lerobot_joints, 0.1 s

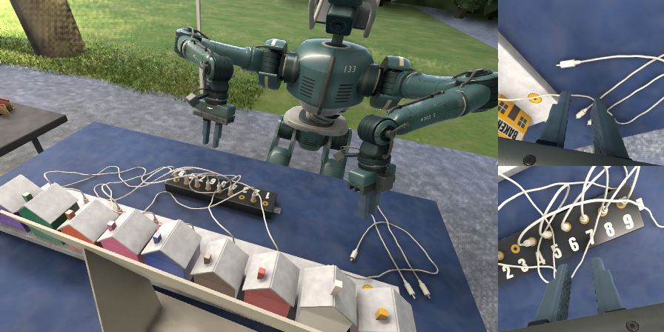R joints 117 61 -108 109 93 -85 57, 466 -296 172, 21 -5 -98, -17 -99 1, 24. L joints 111 26 -115 87 92 -80 -76, 553 163 132, 23 22 -95, -71 70 -1, 24. Torso joints 260. Base. Camera 1067 -26 597, -77 -19 -62, -29 96 7
{"right_j1.pos": 116.6, "right_j2.pos": 60.8, "right_j3.pos": -108.0, "right_j4.pos": 109.4, "right_j5.pos": 93.1, "right_j6.pos": -84.8, "right_j7.pos": 56.9, "right_grip.pos": 22, "left_j1.pos": 111.0, "left_j2.pos": 25.7, "left_j3.pos": -114.5, "left_j4.pos": 86.8, "left_j5.pos": 91.9, "left_j6.pos": -80.2, "left_j7.pos": -76.3, "left_grip.pos": 22, "t1.pos": 260.4, "forward.pos": 0.0, "left.pos": 0.0, "turn_left.pos": 0.0}

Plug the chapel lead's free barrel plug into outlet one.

{"right_j1.pos": 116.6, "right_j2.pos": 60.8, "right_j3.pos": -108.0, "right_j4.pos": 109.4, "right_j5.pos": 93.1, "right_j6.pos": -84.8, "right_j7.pos": 56.9, "right_grip.pos": 22, "left_j1.pos": 112.2, "left_j2.pos": 30.0, "left_j3.pos": -116.3, "left_j4.pos": 96.8, "left_j5.pos": 83.5, "left_j6.pos": -76.1, "left_j7.pos": -80.9, "left_grip.pos": 22, "t1.pos": 260.4, "forward.pos": 0.1, "left.pos": 0.0, "turn_left.pos": 0.0}
